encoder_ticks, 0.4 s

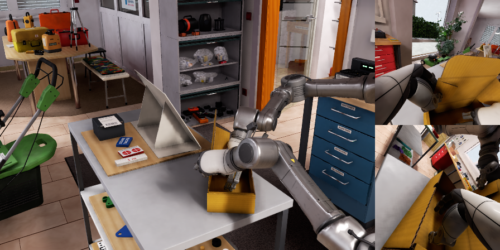R joints 69 47 -71 105 76 -42 -22, 670 -30 20, 31 4 -95, 3 100 5, 52, tips 13 16 133, 25 84 135, 7 85 135, -11 43 71. L joints 50 46 -36 108 54 -58 79, 721 99 151, 4 -72 -70, -100 -5 0, 0, tips 19 -48 129, 24 -64 132, 6 -65 131, -11 -44 64. Torso joints 661. Base. Camera 664 1046 692, 13 -91 -39, -99 -13 -2
2832,2584,1235,3240,2916,1570,1801,52,13,16,133,25,84,135,7,85,135,-11,43,71,2613,2575,1635,3282,2668,1391,2942,0,19,-48,129,24,-64,132,6,-65,131,-11,-44,64,661,0,0,2048

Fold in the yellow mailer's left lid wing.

2832,2572,1221,3227,2895,1559,1811,60,13,16,134,27,98,135,7,86,135,-11,44,71,2626,2557,1626,3265,2665,1391,2941,0,18,-65,121,23,-55,131,6,-55,129,-11,-46,60,660,0,0,2048
